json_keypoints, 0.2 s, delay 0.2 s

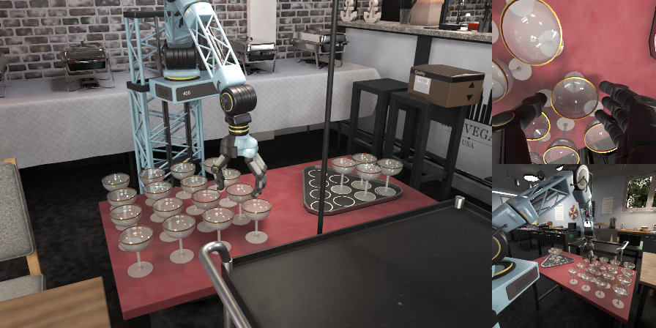R 739 -247 123, 0 0 -100, 81 59 0, 102, tips 0 -63 176, 30 54 178, 0 63 178, -30 54 178. Base. Camera 1633 -997 689, -70 61 -39, 66 75 -1
{"arm": {"points": [739.5, -246.6, 243.5, 690.0, -282.9, 123.6, 788.4, -210.5, 123.3], "thumb": [0.0, -62.6, 175.9], "index": [30.3, 53.7, 178.4], "middle": [0.0, 62.8, 178.4], "ring": [-30.3, 53.8, 178.5]}, "base": [0.0, 0.0, 0.000]}

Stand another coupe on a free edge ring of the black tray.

{"arm": {"points": [739.8, -246.0, 233.9, 690.8, -282.5, 113.9, 789.1, -210.1, 113.8], "thumb": [0.0, -63.3, 176.1], "index": [30.3, 54.1, 178.4], "middle": [0.0, 62.8, 178.5], "ring": [-30.3, 54.2, 178.5]}}
